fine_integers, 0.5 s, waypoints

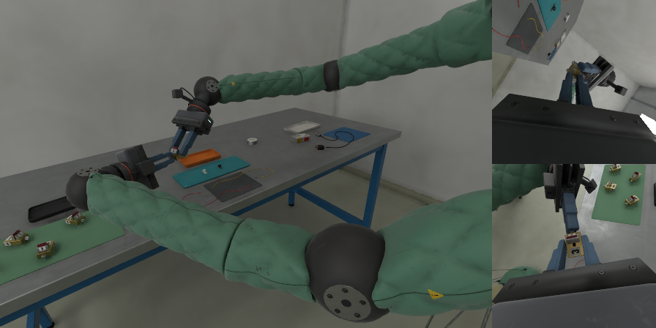R 859 -316 200, 36 67 -65, 89 -46 1, 29. L 878 -279 192, -46 -88 -8, 30 -24 93, 8. Camera 619 333 463, 7 -90 -43, -100 -5 -5
85859,-31575,19982,-21564,-13214,-9964,2931,87848,-27850,19189,16867,-858,-6545,820

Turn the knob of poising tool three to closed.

85890,-31618,20014,-21562,-13157,-10036,0,87663,-27773,19353,16834,-785,-6583,3020
